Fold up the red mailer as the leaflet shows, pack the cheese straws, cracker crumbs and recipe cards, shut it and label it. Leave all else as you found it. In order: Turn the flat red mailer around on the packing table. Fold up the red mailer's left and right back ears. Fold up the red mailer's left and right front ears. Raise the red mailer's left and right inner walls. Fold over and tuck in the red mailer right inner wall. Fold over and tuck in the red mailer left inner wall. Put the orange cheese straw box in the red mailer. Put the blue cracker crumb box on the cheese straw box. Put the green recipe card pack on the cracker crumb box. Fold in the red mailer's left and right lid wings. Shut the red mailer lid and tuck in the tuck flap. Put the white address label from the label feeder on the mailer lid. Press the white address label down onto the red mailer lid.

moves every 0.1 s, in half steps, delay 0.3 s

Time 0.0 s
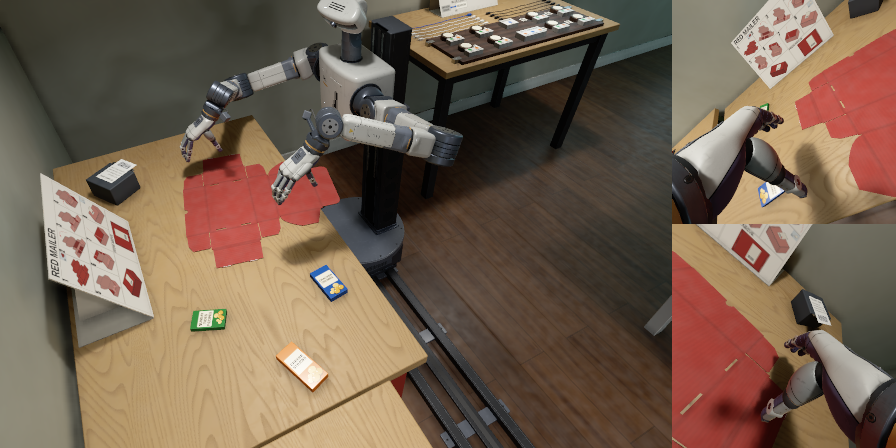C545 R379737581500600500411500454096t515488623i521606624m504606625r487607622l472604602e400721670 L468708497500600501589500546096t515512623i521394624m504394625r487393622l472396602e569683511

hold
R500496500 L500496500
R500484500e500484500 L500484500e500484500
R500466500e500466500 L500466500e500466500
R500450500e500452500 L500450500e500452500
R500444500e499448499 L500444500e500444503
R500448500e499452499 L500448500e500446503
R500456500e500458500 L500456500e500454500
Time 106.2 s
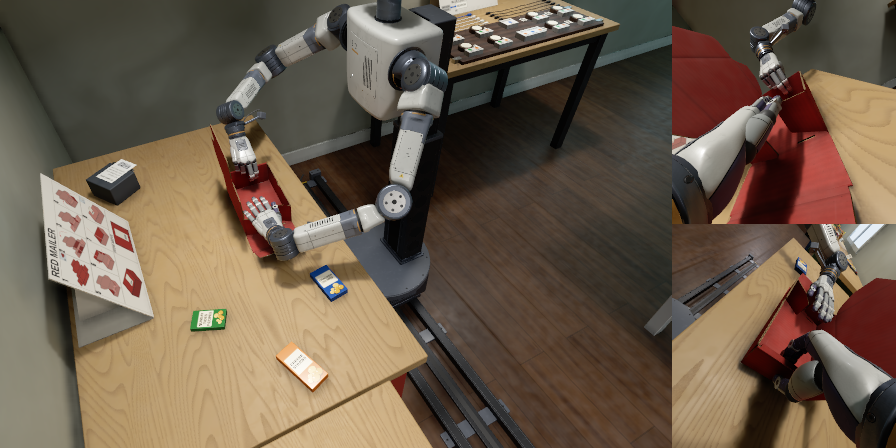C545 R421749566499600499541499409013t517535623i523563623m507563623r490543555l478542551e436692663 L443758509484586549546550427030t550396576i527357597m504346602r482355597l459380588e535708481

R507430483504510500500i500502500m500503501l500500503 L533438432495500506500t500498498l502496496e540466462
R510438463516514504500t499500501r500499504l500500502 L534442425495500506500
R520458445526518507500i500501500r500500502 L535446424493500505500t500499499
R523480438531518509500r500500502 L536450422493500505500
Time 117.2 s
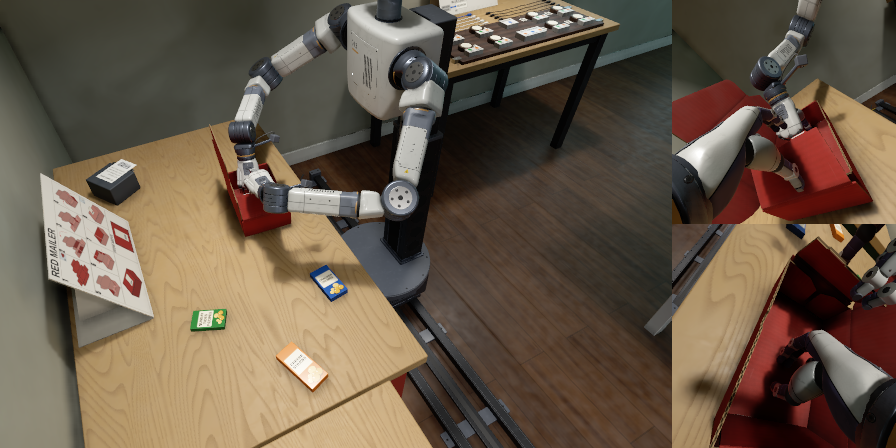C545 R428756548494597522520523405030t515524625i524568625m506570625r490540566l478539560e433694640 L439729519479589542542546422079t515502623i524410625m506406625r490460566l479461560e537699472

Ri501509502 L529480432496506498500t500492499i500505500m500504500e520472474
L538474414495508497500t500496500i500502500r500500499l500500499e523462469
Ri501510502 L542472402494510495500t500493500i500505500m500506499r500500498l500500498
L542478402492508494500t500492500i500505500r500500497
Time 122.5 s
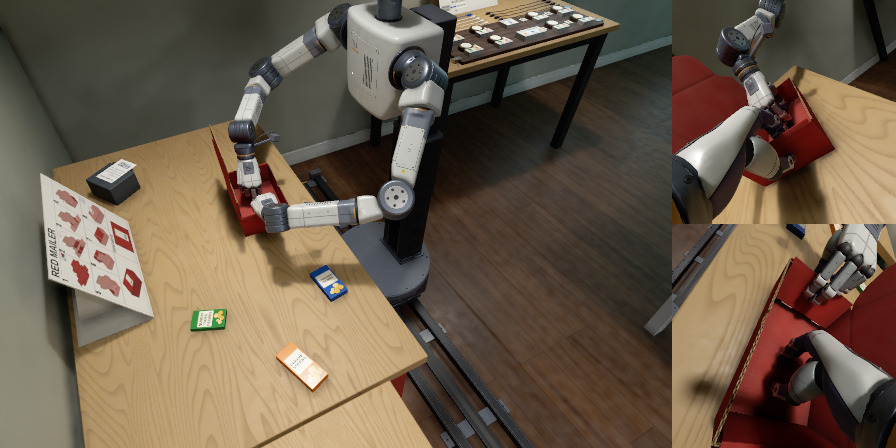C545 R428756548495597522520523405031t515524625i524570626m506570625r490540566l478539560e433694640 L444748512487594533536535414019t515469623i523435625m506435625r490457560l478459554e535700474

Ri501508500 Lt501482494l500499499
Ri501507500 Lt501481493i499510497m500509496l500499499
Ri501506500 L496502498t501480493i499511497m499511496r500500499l500500499
R500508500i501505500 Lt502479493r500500498l500500499
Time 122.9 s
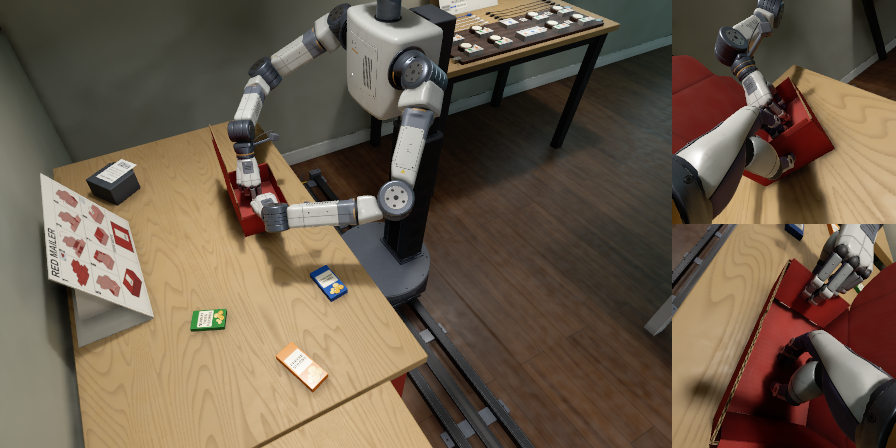C545 R427755548495598521520522404033t515524625i525575627m506570625r490540566l478539560e433694640 L444748512487594532535535413017t516468623i523436625m506436625r490457558l478459553e536700474

R500518504504500500500i501504500 L498504499
R502530513509500500500i500504500 L501506498504500500500
R502532514512500499500i500503500 L503508499
R501532516 L501510498i498512496m500512495l500500499
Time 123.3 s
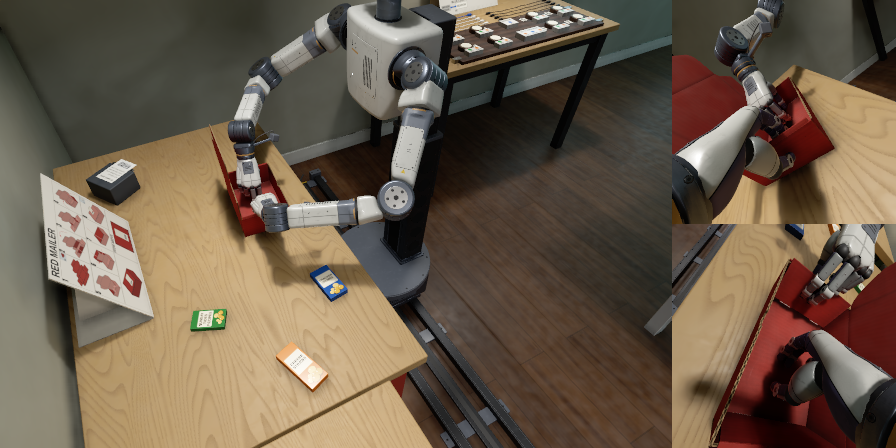C545 R427755548495598521520522405033t515524625i525574626m506570625r490540566l478539560e433694640 L444748512487594532536535413016t516467623i524437625m506436625r490457557l478459552e536700474

Ri501502501 L501512498
Ri501502502 L501516498
Ri501501502 L501522498501498498500
L501526498499498497500
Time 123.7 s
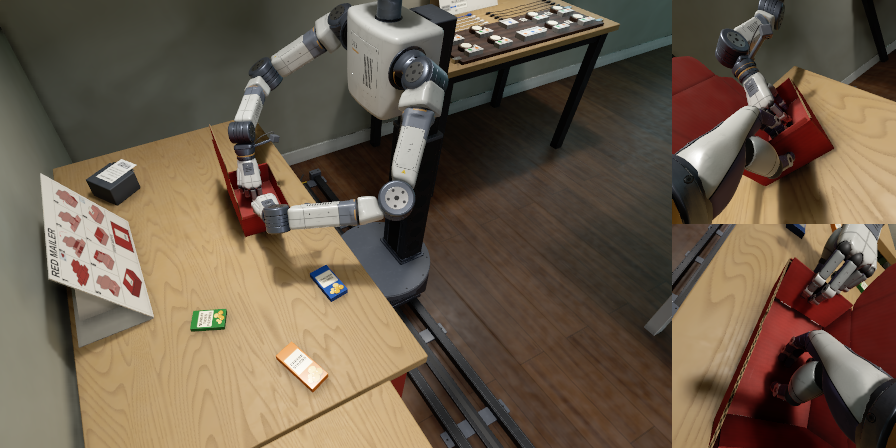C545 R428756548495597523520523405032t515524625i523573624m506570625r490540566l478539560e433694639 L444748511486593533535536414015t515466623i524436625m506436625r490457556l478459551e536700474

Ri502500502 L501530498494500495500
L501534498489500490500
Ri502499502 L500536500484500487500
L500538500482498486500
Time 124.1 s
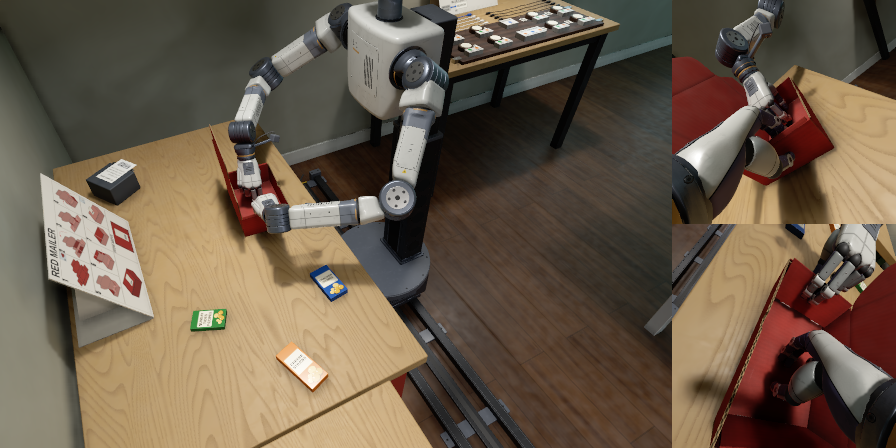C545 R428756548495597522519523405032t515524625i523573625m506570625r490540566l478539560e433694639 L444748511485594532535535413015t516466623i524436625m506436625r490456556l478459551e536701474

Ri502498501 L500540500482498486500
L503542499483500485500
Ri502498500 L503542499481500484500
L501542498481500484500
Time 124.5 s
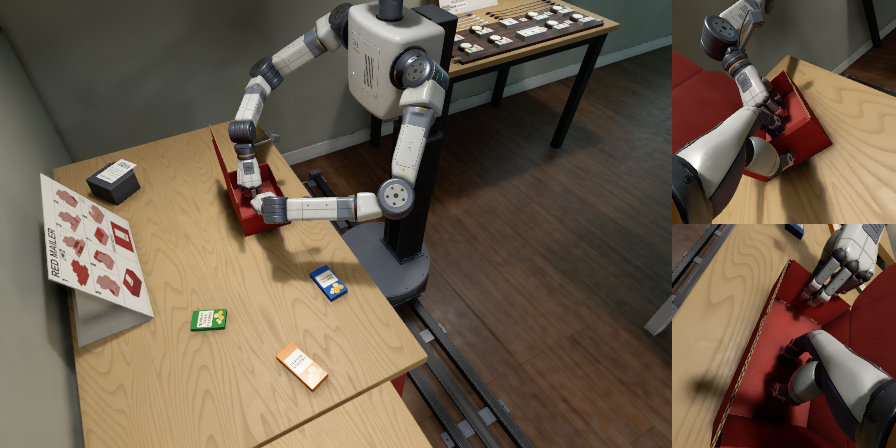C545 R428755548495597522519523405032t515524625i523572626m506570625r490540566l478539560e433694639 L444748511489597521537523410011t516465623i524439624m506439624r490456555l478459551e535699473

L503542499483498485500t501483493m500506497
L503540499485498485500
Ri501503501 L502538501489500486500
L502538501491500486500
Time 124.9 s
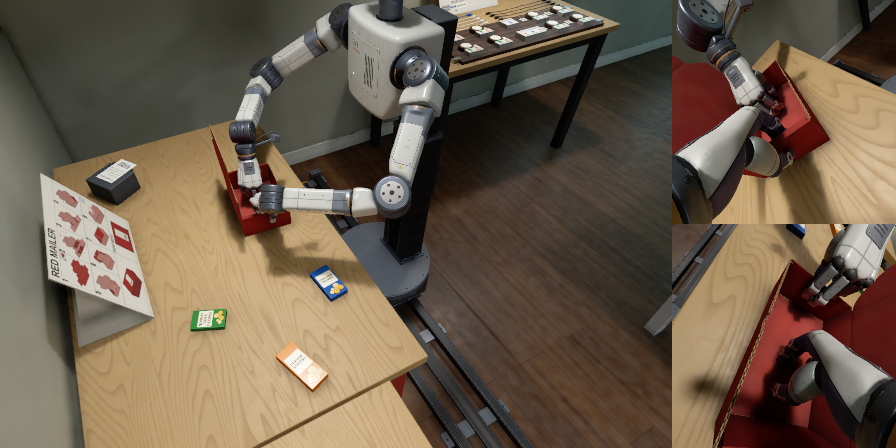C545 R428756548495597523519523405030t515524625i524568625m506570625r490540566l478539560e433694639 L444749511494600507538508408004t516463622i523443623m506443623r490457554l478459551e532696472

Ri500505502
Ri500506502
Ri500507502
Rm501500501
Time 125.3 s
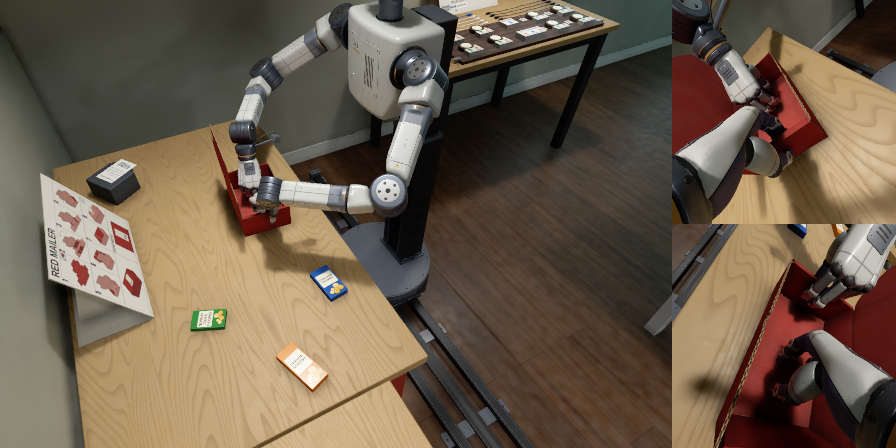C545 R429756548495597523520524405029t515524625i524566625m506570625r490540566l478539560e433694639 L444749511498600498538499408004t516461622i523442624m506442623r490457554l478459551e530694472

Ri501508501
Rt500491500i501518501m501510501 Lt501491497i499504499m500503499r500500501
R492526512t500479500i501532499m500524500 L503534499t500498500i500501500m500501500
R492522512t500474500i501541497m500536499 L503530499t500502500i500498500m500498500
R493516505i500543495m500537498 L501522498t500503500i500496500m500496500r500500501
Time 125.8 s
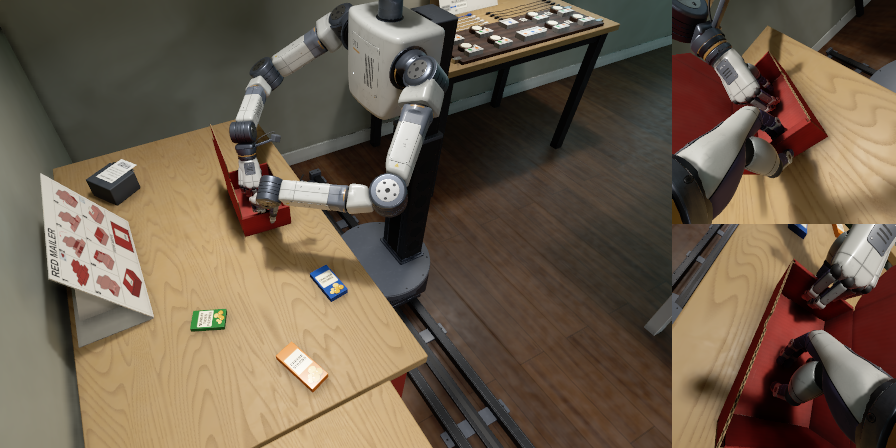C545 R429756548495597523520524405029t515524625i524567625m507569625r490540566l478539560e433694639 L444749511498600497538498408004t516461622i523442624m506442623r490457554l478459551e529694472

R496506500i499543493m500535497 L502506496t500507500i500491501m500490501r500501502l500501501
R497486496i499538491m500528497 L501482494t500523501i501478502m500479502r500502504l501503503
R499456497i499525492 L501450494t500538501i501468502m500469502r500501508l501501504e498472483
R501412498i501492504m500509499 L499410497t500530501i501472501m500473501r500501510l501501503
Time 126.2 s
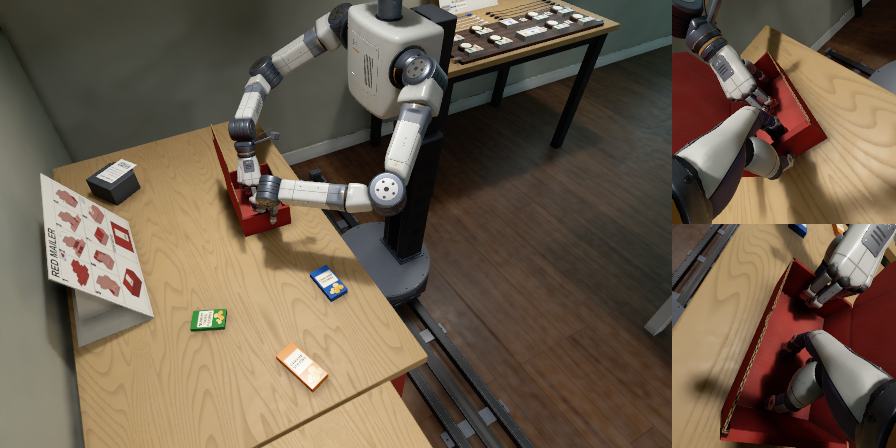C545 R428755550495597524520524405079t515498625i524590625m506595624r490540566l478539560e433693641 L444750512499600497538497408012t515467622i523440624m507439623r490457553l478459551e529694472

R504386505501506503500i501479508m500487504 L514394494500494500500m500483500r500501507l501500505
R509390509496520503500i501479507m500482504 L545410474500484500500t499505500i500494499r499500503
R512410511494538503500i500488503m500483503 L574436448500474500500r500500502
R515438510491552504500 L593460433503470499500m500499500r500500502l500500502
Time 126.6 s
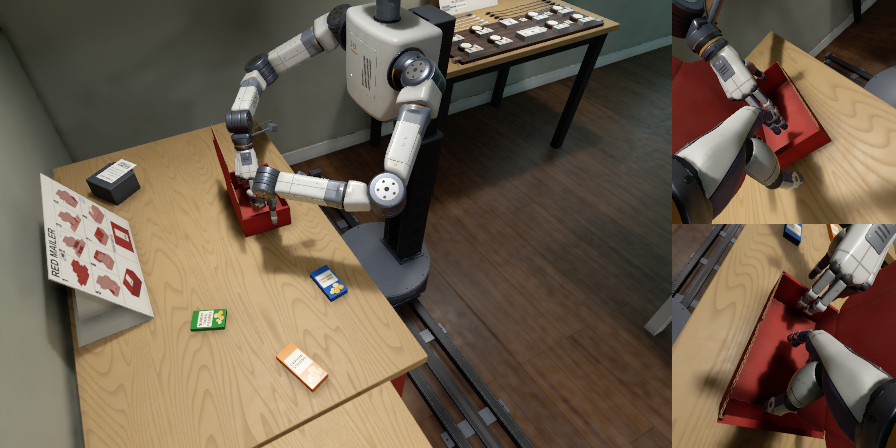C545 R428743549495596526520526406096t515497625i523614620m506616621r490540566l478539560e430690641 L445738510501600498539498408079t516501624i524407626m507407626r490459563l478461555e529690469

R519460515491558504500e500492531 L599470432504468502500
R520468517491562504500 L599474432502466501500
R519470519490562506500 L599474432500466500500
R520472517488562505500 L596476433502468501500
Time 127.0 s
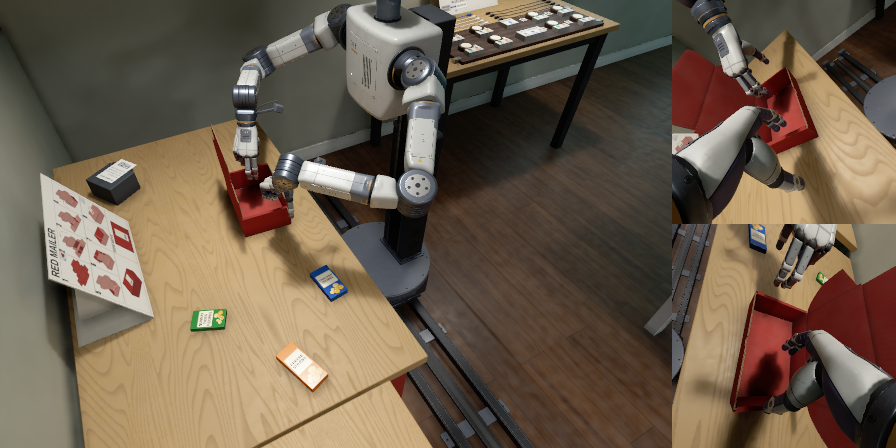C545 R430726552499598522492522403086t515497625i524597625m506598625r490540566l478539560e428684645 L459726500501600498554498416085t515504624i524403625m507404625r490459566l479461559e545682461

R520472517488562505500 L597476431502468501500
R520472517490564506500 L599476430502466501500
R520472517490564506500 L599474430502466501500
R520472517490562506500 L599474432500466500500
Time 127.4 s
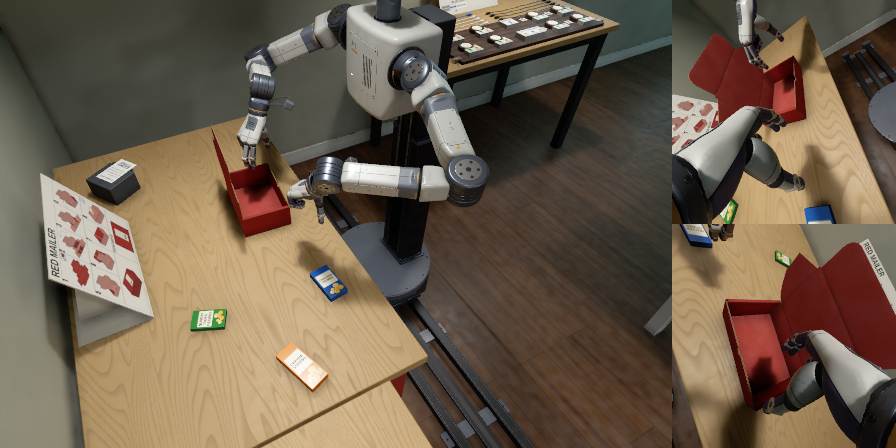C545 R434720555503599514451513414085t515497625i524597625m506597625r490540566l478539560e429685650 L479720486500600499572500431085t515504624i524403625m507403625r490459566l478461559e572670457

R519474515490558506500 L592476435500468500500
R516478513493548505500 L575482447500474500500e558414541
R513484509494536503500 L556486457500480500500
R509490505496524503500e498496478 L538490470500488500500
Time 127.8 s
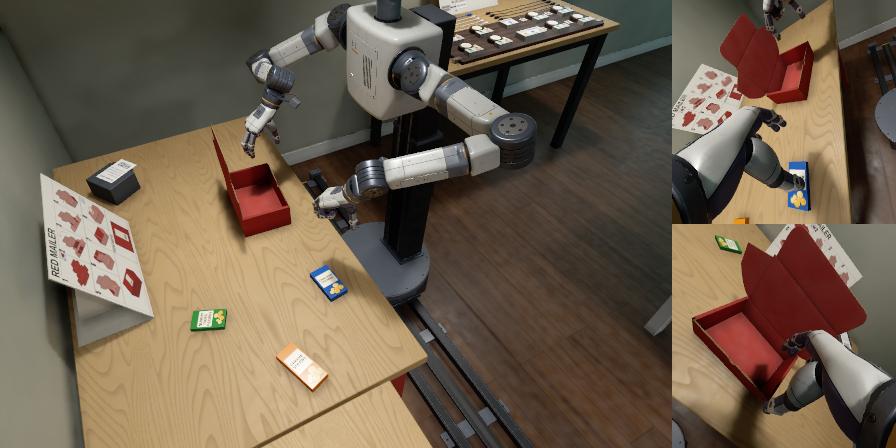C545 R439714558502600505419505442085t515497625i524597625m506597625r490540566l478539560e430688647 L499715473499600500587501450085t515504624i524403625m507403625r490459566l478461559e595646462

R505494503499516502500e492490485 L525496482501492498500
R502498501500508500500 L514498491
L504500497
L500500500500500500500
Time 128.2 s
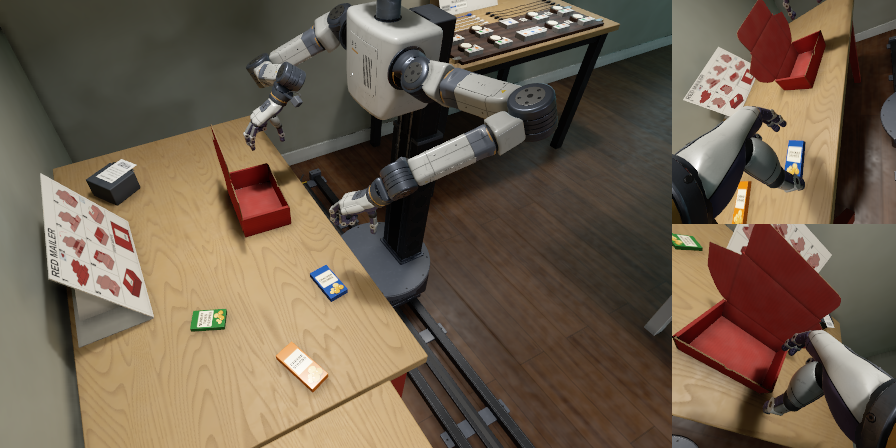C545 R441711560500600500407500462085t515497625i524597625m506597625r490540566l478539560e431690642 L510712465499600500592501461085t515504624i524403625m507403625r490459566l478461559e604632469

R500500500
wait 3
R504498502 L501500503
R503496504 L503498504
hold
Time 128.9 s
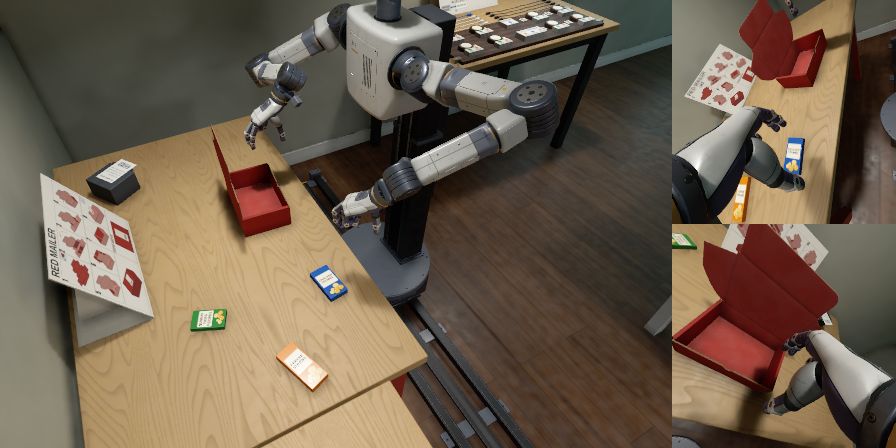C545 R441711560501600500407500464085t515497625i524597625m506597625r490540566l478539560e430689640 L511712464499600501593501462085t515504624i524403625m507403625r490459566l478461559e605631470

hold
hold
B500501501
B500506504
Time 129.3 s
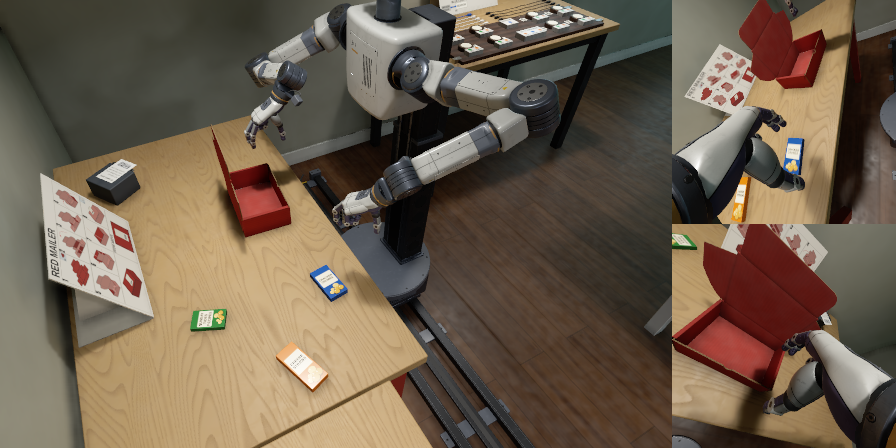C545 R441710561500600500407500464085t515497625i524597625m506597625r490540566l478539560e430689640 L511712465499600501593501462085t515504624i524403625m507403625r490459566l478461559e605630470

B500515510
B501525516
B501535523
B501544529
R505500496 B503552534
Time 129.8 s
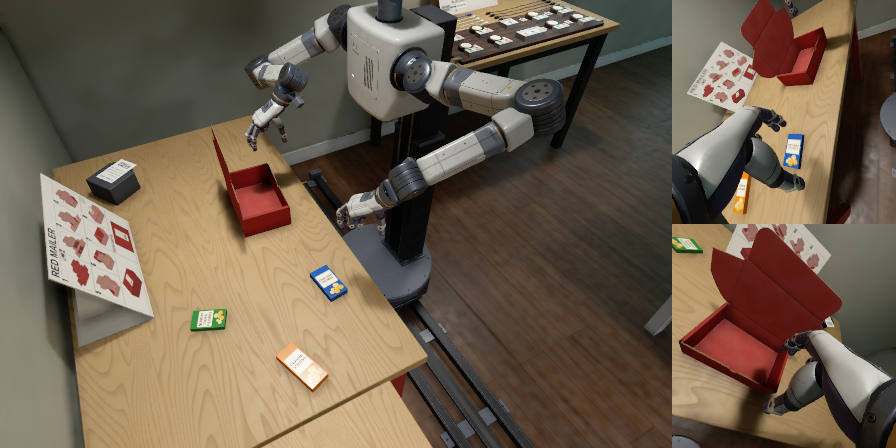C545 R444710556501600499407500462085t515497625i524597625m506597625r490540566l478539560e431689636 L515711461499600500593501464085t515504624i524403625m507403625r490459566l478461559e608630469

B504558538
B506562541
B509564542
B511566544
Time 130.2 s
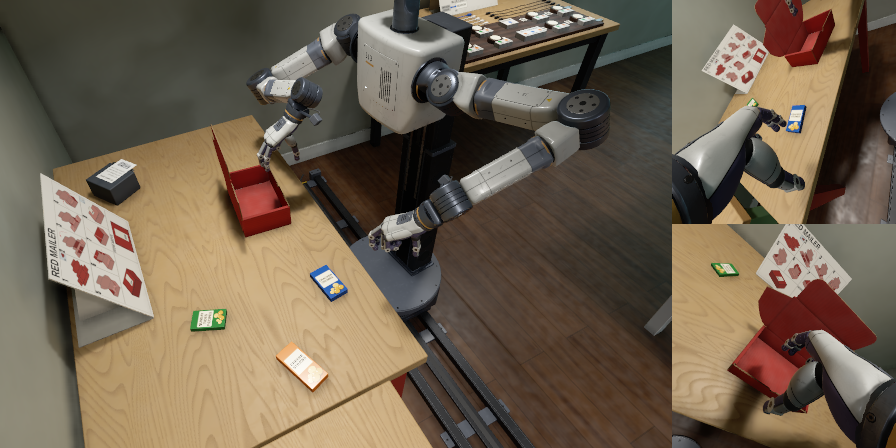C545 R457710527501600500411500454085t515497625i524597625m506597625r490540566l478539560e436689610 L537711440499600500596501473085t515504624i524403625m507403625r490459566l478461559e627630458

B513565543
B515563542
B516560540
B516554537
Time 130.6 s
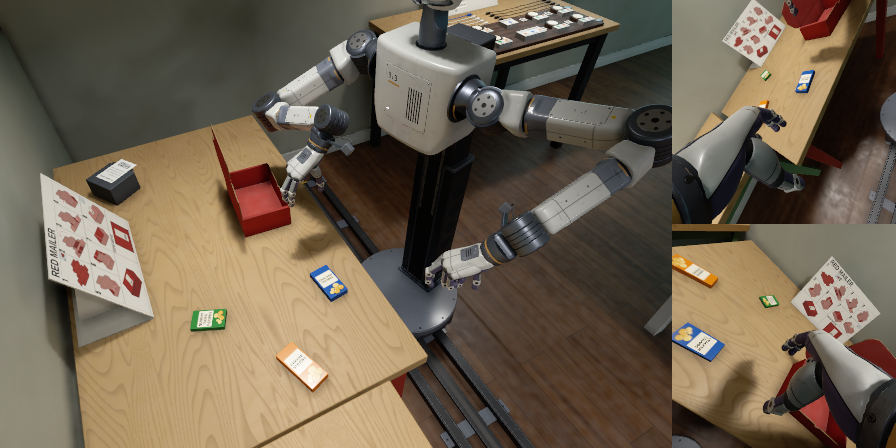C545 R478710489501600500418501443085t515497625i524597625m506597625r490540566l478539560e446689569 L568712413499600500599501486085t515504624i524403625m507403625r490459566l478461559e655630443

B516547533
B515539528
B513531522
B509522516
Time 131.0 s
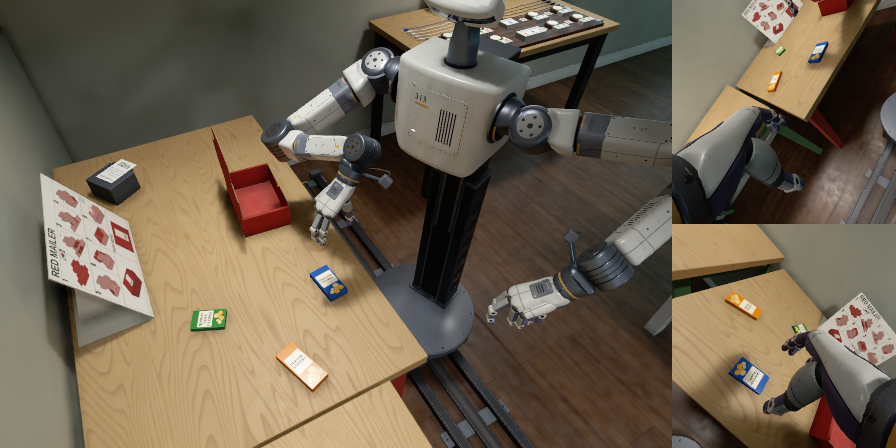C545 R498710454500600500425501433085t515497625i524597625m506597625r490540566l478539560e457689529 L597712390499600500600501498085t515504624i524403625m507403625r490459566l478461559e680630430

B505513510
hold
hold
hold
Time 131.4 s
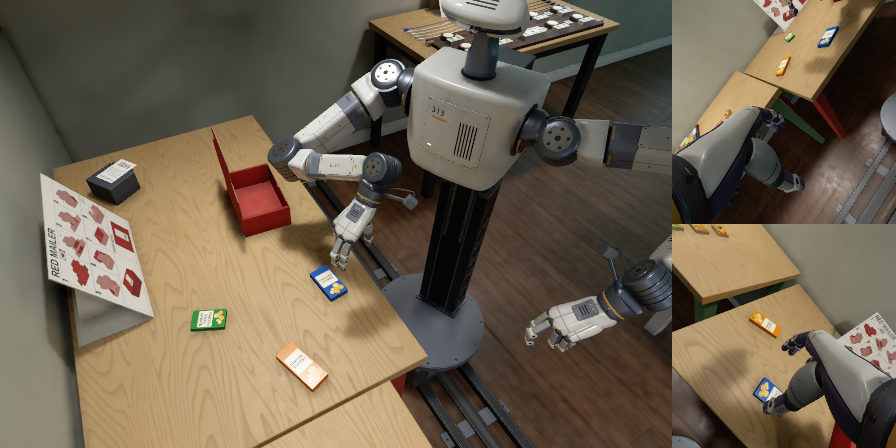C545 R509710437500600501430501429085t515497625i524597625m506597625r490540566l478539560e465689507 L611712379499600500600501504085t515504624i524403625m507403625r490459566l478461559e694630423

hold
hold
R487510477
R470522455
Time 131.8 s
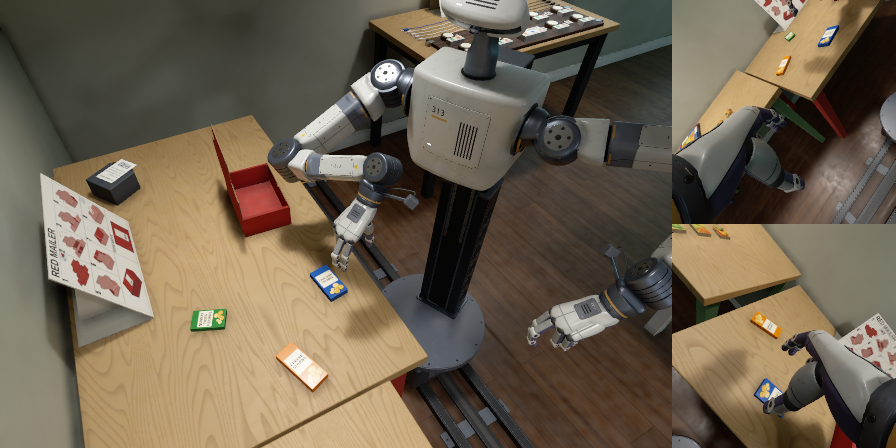C545 R508710437501600500430500429085t515497625i524597625m506597625r490540566l478539560e465689505 L611711379499600500600501504085t515504624i524403625m507403625r490459566l478461559e695630423

R451534431
R441542414
R435546406e504492482
R434546402
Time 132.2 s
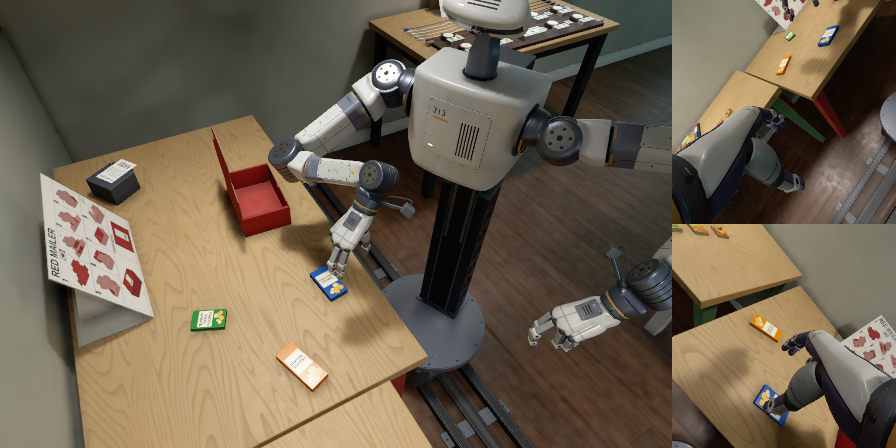C545 R505713431501600500430501429085t515497625i524597625m506597625r490540566l478539560e465689505 L612712379499600500600501504085t515504624i524403625m507403625r490459566l478461559e695630423

R434544402
R434546402
R432550403498500501500
R436552408e526494452
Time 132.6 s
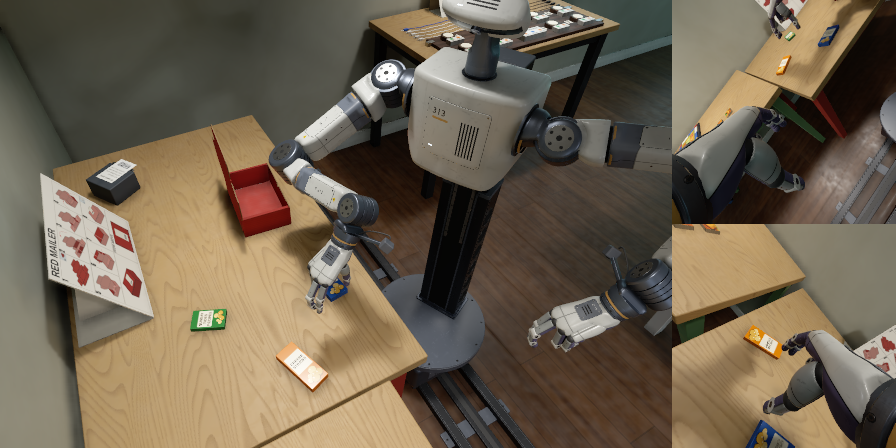C545 R492722412501600501430501429085t515497625i524597625m506597625r490540566l478539560e466688502 L612712379499600500600501504085t515504624i524403625m507403625r490459566l478461559e695630423

R450552430
R469548453
R486542478
R495534491
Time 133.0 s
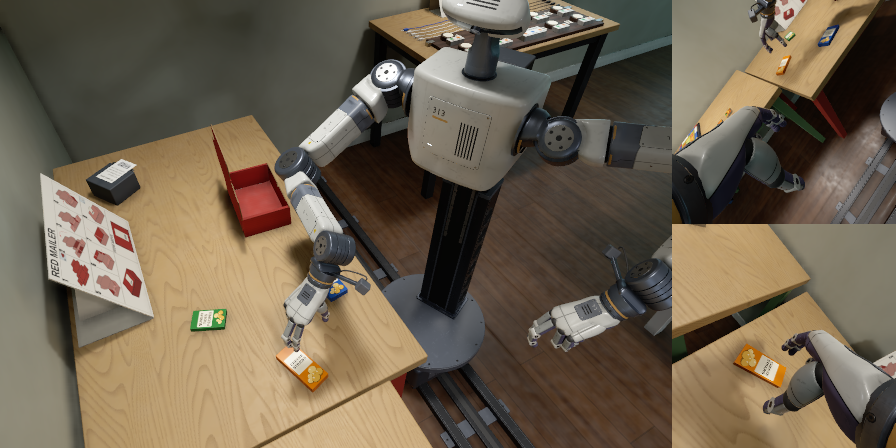C545 R479732394501600501430501429085t515497625i524597625m506597625r490540566l478539560e471688492 L612712379499600500600501504085t515504624i524403625m507403625r490459566l478461559e695630423

R500522500498500501500
hold
R500500500
hold
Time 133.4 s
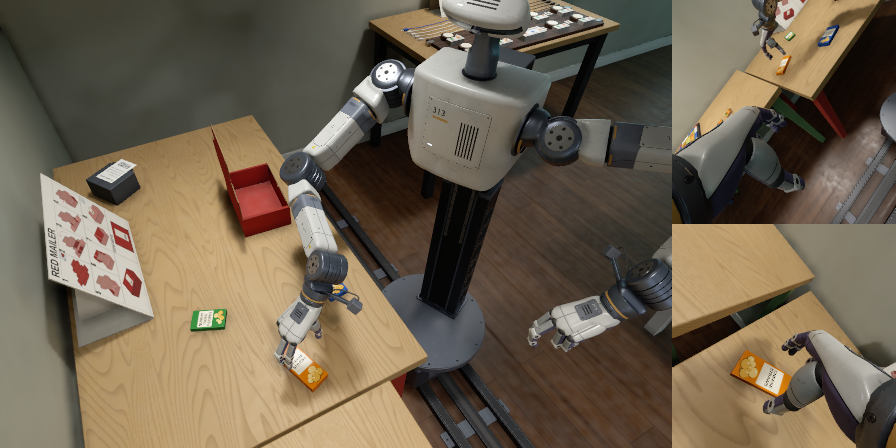C545 R476740390500600501430501429085t515497625i524597625m506597625r490540566l478539560e475689489 L612712379499600500600501504085t515504624i524403625m507403625r490459566l478461559e695630423

hold
hold
hold
R498500501
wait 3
R492538493500494500500t500504500i500495500m500495500
R486574488500490500500
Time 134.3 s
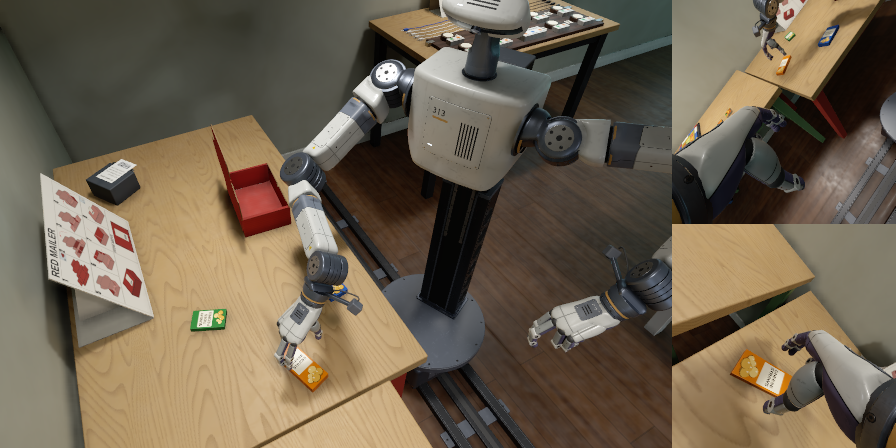C545 R476740390500600500430500429085t515497625i524597625m506597625r490540566l478539560e475690489 L612712379499600500600501504085t515504624i524403625m507403625r490459566l478461559e695630423

R488582491t500504500i500495500m500495500
R495562497t500504500i500495500m500495500
R500538500i500495500m500495500
R501522502t500504500i500495500m500495500
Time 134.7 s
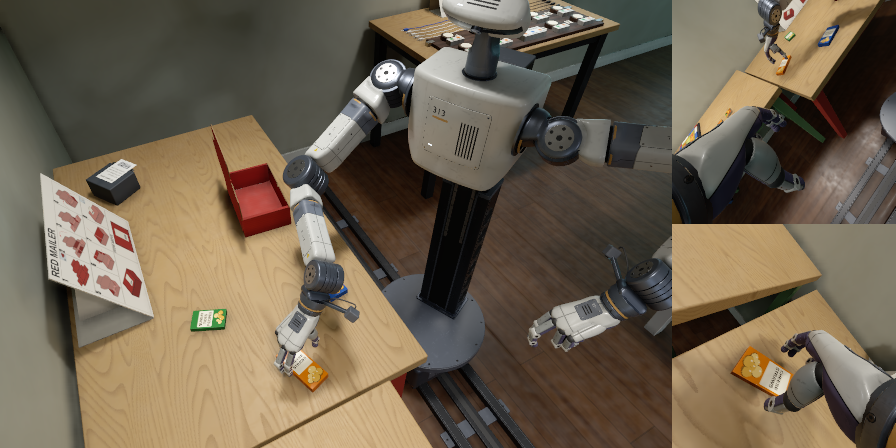C545 R474749388500600500433500426077t515500625i524593625m506593625r490540566l478539560e476692489 L612712379499600500600501504085t515504624i524403625m507403625r490459566l478461559e695630423

R500508500t500504500i500495500m500495500
Ri500495500m500495500
Rt500503500i500495500m500495500
Rt500503500i500495500m500495500
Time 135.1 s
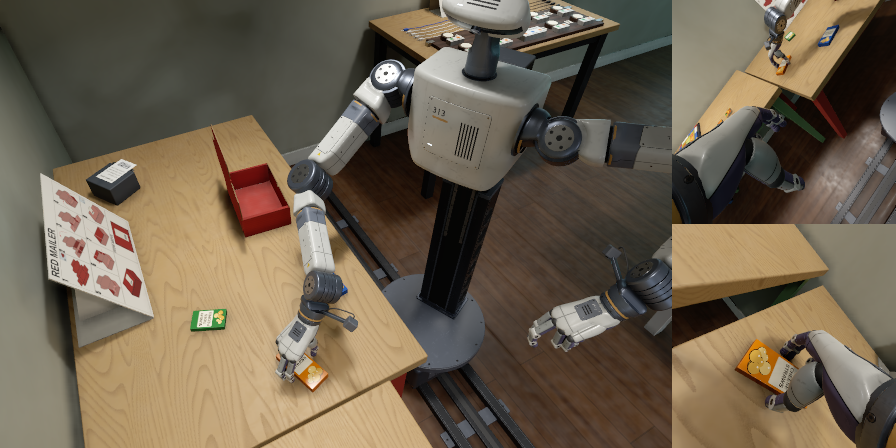C545 R474757388500600500433500426068t515504625i524587625m506587625r490540566l478539560e479695489 L612712379499600500600501504085t515504624i524403625m507403625r490459566l478461559e695630423

R500500500t500504500i500495500m500495500
Rt500504500i500495500m500495500
Rt500504500i500495500m500495500
Rt500499500i500495500m500495500
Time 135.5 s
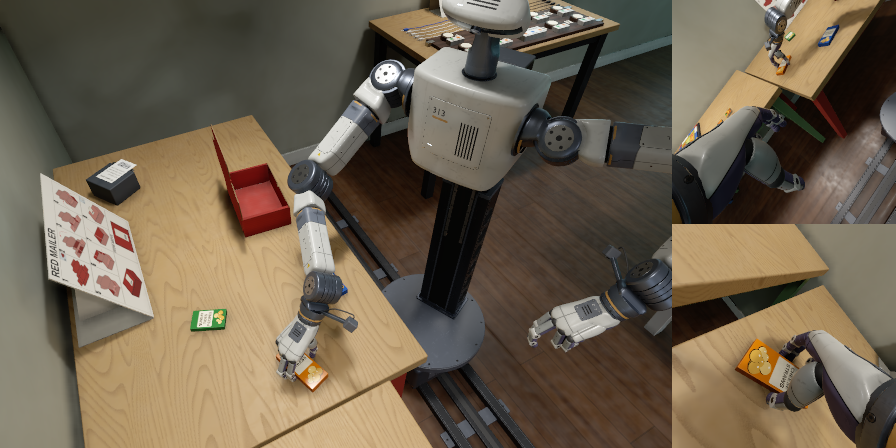C545 R474757388500600500433500426058t515508625i524581625m506581625r490540566l478539560e479695489 L612712379499600500600501504085t515504624i524403625m507403625r490459566l478461559e695630423

Rt500502500i500499500m500499500
Rt500507500i500499500m500499500r500500499l501500499
Rt501513499i500498499m500498499r500500497l501500497
Rt501513499i500496499m500496499
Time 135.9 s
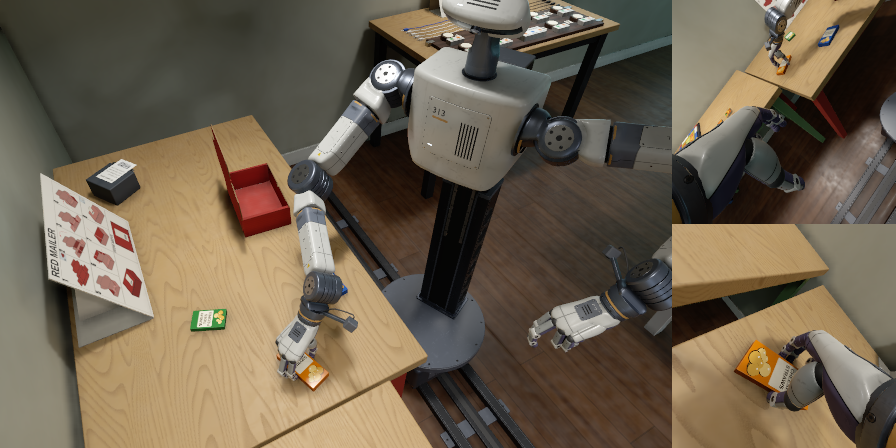C545 R474757388500600500433500426053t515508625i524576626m506576625r490540566l478539560e479695489 L612712379499600500600501504085t515504624i524403625m507403625r490459566l478461559e695630423

Rt501513499i499493499m500493498r500500497l501500497
Ri499492499r500500497l501501497 E492501
E468502
Rr500500497l500500498 E436504
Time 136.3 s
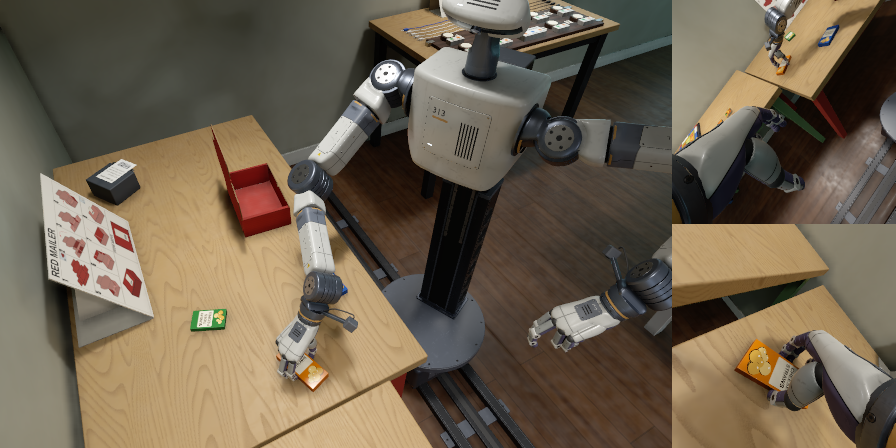C545 R474757388500600500433500426051t515512625i524578625m506577625r490540563l479539557e479695489 L612712379499600500600501504085t515504624i524403625m507403625r490459566l478461559e695630423

Rr500501497l500500498 E407505
E392506
E396506
Rr500501498l500501499 E420504
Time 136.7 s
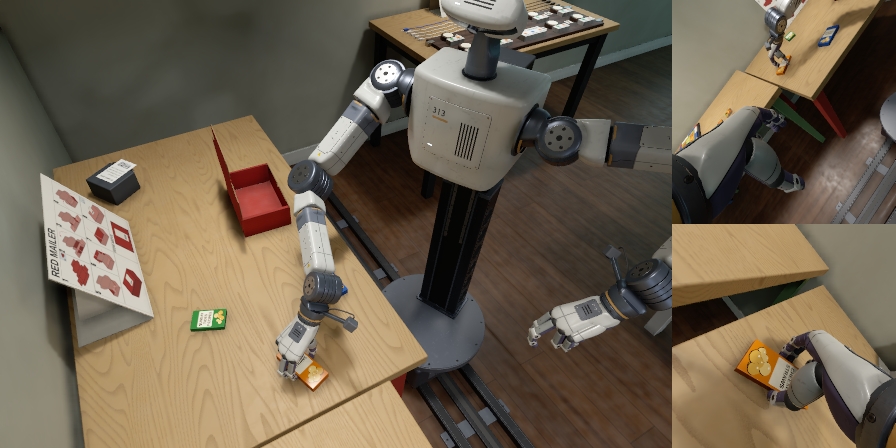C545 R474757388500600500433500426050t515512625i524577625m506577625r490540560l479539554e479695489 L612712379499600500600501504085t515504624i524403625m507403625r490459566l478461559e695630423

hold
hold
Rr499501499l500501499
hold
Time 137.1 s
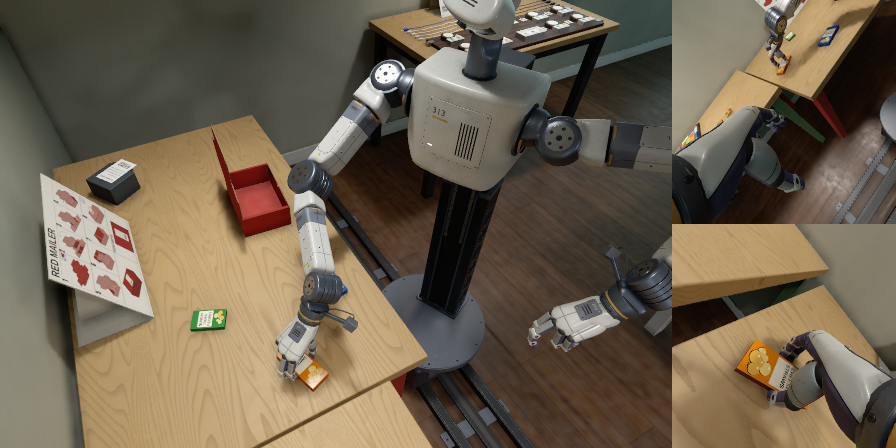C545 R474757388500600500433500426050t515512625i524577625m506577625r490541558l479540552e479695489 L612712379499600500600501504085t515504624i524403625m507403625r490459566l478461559e695630423

hold
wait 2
R500480500e490486499
R499456504
R495428526500502500500
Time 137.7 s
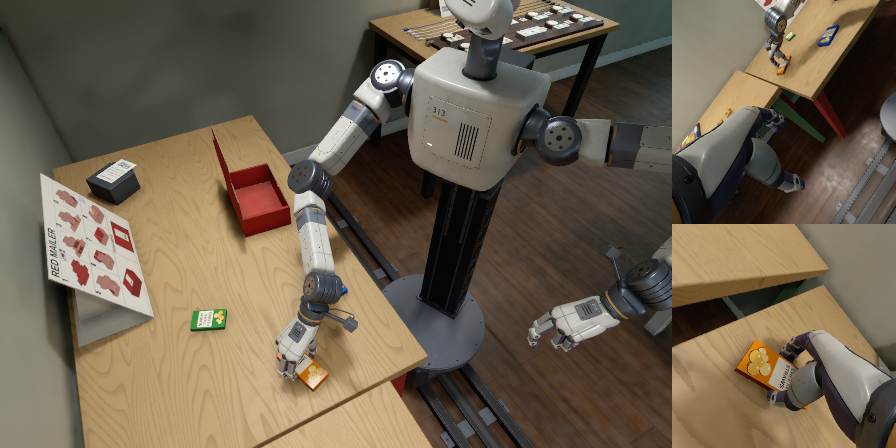C545 R474757388500600500433500426050t515512625i524577625m506577625r490542556l478541551e479695489 L612712379499600500600501504085t515504624i524403625m507403625r490459566l478461559e695630423

R491418554500504500500
R482432589500506500500
R477458614500508500500e442492598
R473478628502510499500e446492611
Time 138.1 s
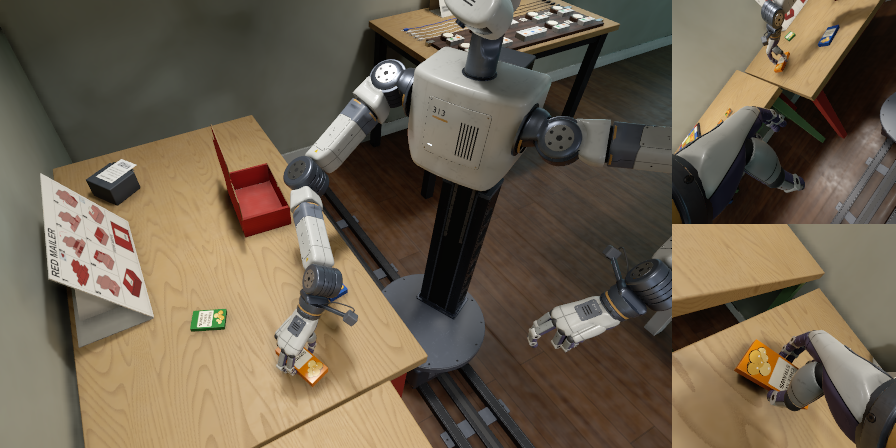C545 R474749390500600500433500426050t515511625i524577625m507577625r490542556l478541551e476693490 L612712379499600500600501504085t515504624i524403625m507403625r490459566l478461559e695630423

R473480628502510499500e454488614
R474480630500510500500e461484618
R477482629500510500500
R474480630502510499500
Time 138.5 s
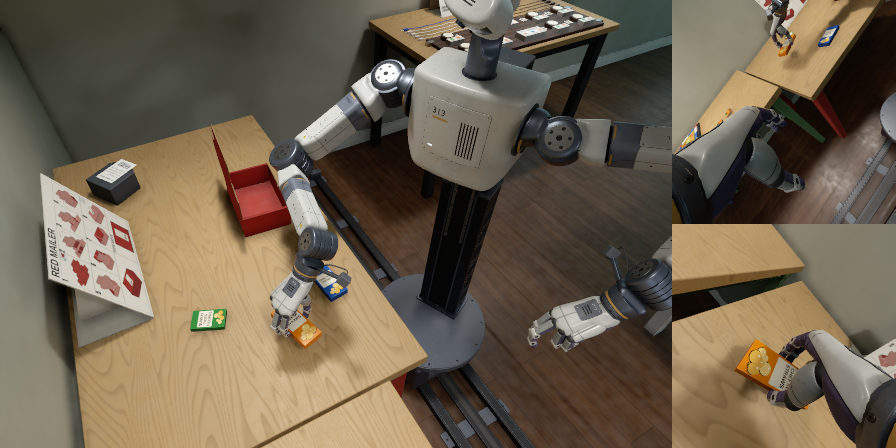C545 R470739410500600500429500429050t515511625i524577625m507577625r490542556l478541551e465691509 L612712379499600500600501504085t515504624i524403625m507403625r490459566l478461559e695630423

R472480631502510499500
R474480630501510498500
R474480630500512500500
R472480629502510501500
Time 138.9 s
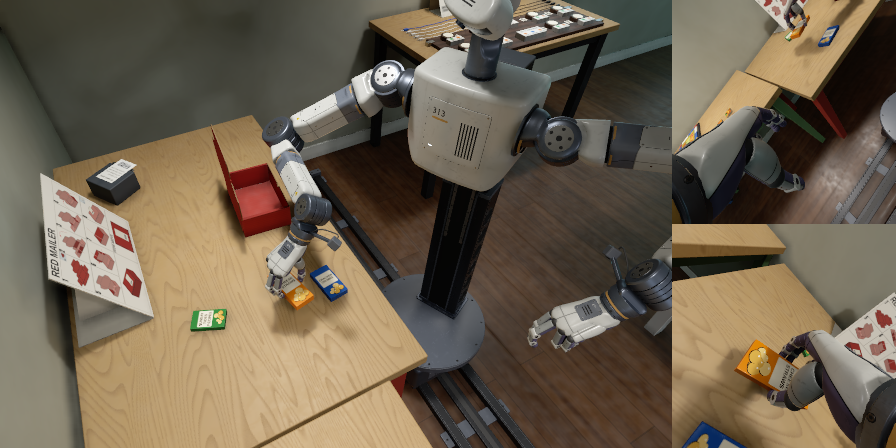C545 R465735436500600500424499435050t515511625i524577625m507577625r490542556l478541551e458687532 L612712379499600500600501504085t515504624i524403625m507403625r490459566l478461559e695631423

R469484628502510501500
R461490626501510498500
R453494624501512498500
R449496623500512500500
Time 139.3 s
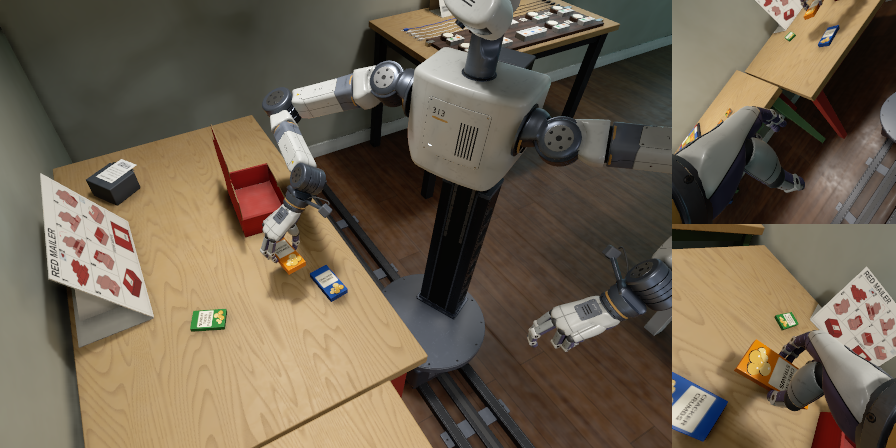C545 R459731462499600500420499440050t515511625i524577625m507577625r490542556l478541551e457676557 L612712379499600500600501504085t515504624i524403625m507403625r490459566l478461559e695631423

R450498621502512501500
R448500620502512499500
R448498620501512498500e551400553
R448498622500512500500
